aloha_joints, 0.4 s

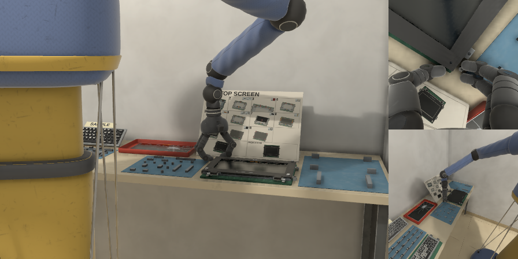R joints 55 64 -85 90 -64 -19 15, 641 -572 -1, 1 -7 -100, -12 99 -7, 30, tips 0 -27 159, 15 25 160, -15 26 160. Torso joints 916. Base. Camera -1107 -268 442, 98 -12 -18, -12 -99 0
[0.965, 1.121, -1.486, 1.579, -1.117, -0.324, 0.268, 0.20, 0.000, -0.027, 0.159, 0.015, 0.025, 0.160, -0.015, 0.026, 0.160, 0.916, 0.000, 0.000, 0.000]

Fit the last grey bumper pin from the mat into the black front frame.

[0.968, 1.111, -1.484, 1.561, -1.119, -0.320, 0.261, 0.20, 0.000, -0.027, 0.159, 0.015, 0.025, 0.160, -0.015, 0.026, 0.160, 0.916, 0.000, 0.000, 0.000]
